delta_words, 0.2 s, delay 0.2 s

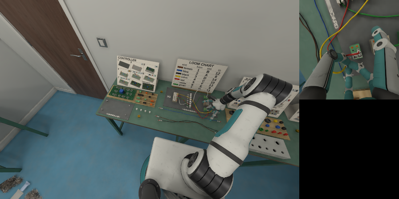R 531 854 447, -24 97 -1, 97 24 4, 0, tips 0 -7 133, 89 -29 145, 4 4 130, -7 8 134, -95 -31 143. Base. Camera 1761, 0 83 55, 100 0 0

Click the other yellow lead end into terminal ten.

R right 2 up 41 near 13 tipnear 3 ccw 2 tipright 1 close 1t500509492i500500500m496497496r508491492l495498496 B500500500
